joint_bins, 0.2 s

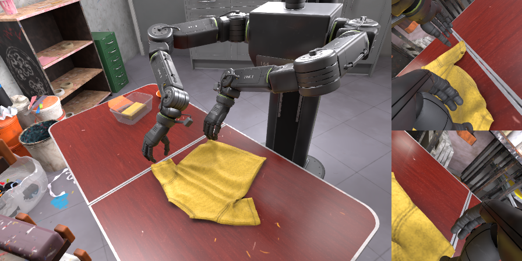R joints 95 43 -114 98 48 -63 90, 599 -217 59, 3 -1 -100, 95 -31 3, 34, tips 13 16 104, 18 62 105, 3 62 105, -11 63 102, -23 65 92. L joints 93 -2 -110 108 49 -78 109, 405 -127 57, -1 0 -100, -98 21 0, 26, tips 13 -20 104, 17 -59 105, 4 -59 105, -10 -59 102, -23 -61 92. Torso joints 571. Base. Camera 987 290 619, -60 -52 -60, -59 80 -10

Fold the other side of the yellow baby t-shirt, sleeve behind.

128 128 128 128 128 128 128 107 128 128 128 128 128 128 128 128 128 128 128 128 128 128 128 128 128 128 127 128 128 128 82 128 128 128 128 128 128 128 128 128 128 128 128 128 128 128 128 128 128 128
